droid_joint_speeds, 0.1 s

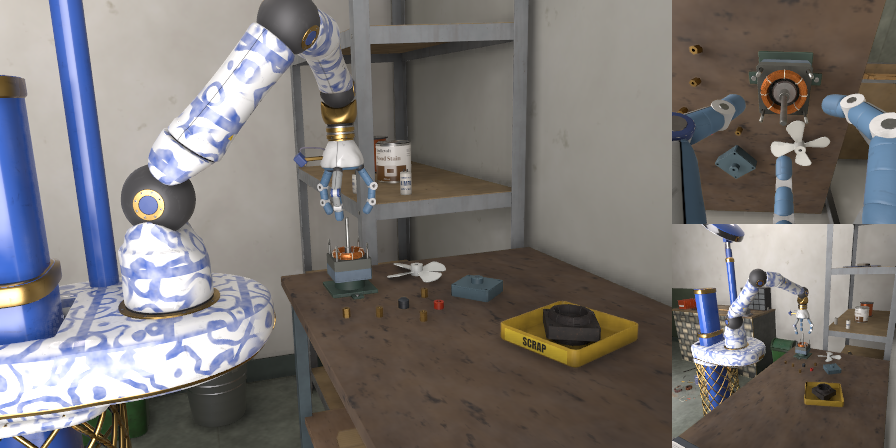R joints 14 38 69 103 -40 68 6, 423 250 177, 1 -2 -100, 48 88 -1, 79, tips 0 -48 147, 41 23 146, -41 24 146. Torso joints 513. Base. Camera 117 -959 420, 22 95 -21, 97 -24 -5

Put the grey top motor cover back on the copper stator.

[0.06, -0.07, 0.08, -0.16, 0.10, 0.18, -0.17, 0.53, 0.000, 0.054, 0.000, -0.052, -0.026, 0.000, 0.050, -0.031, 0.000, -0.001, 0.000, 0.000, 0.00]
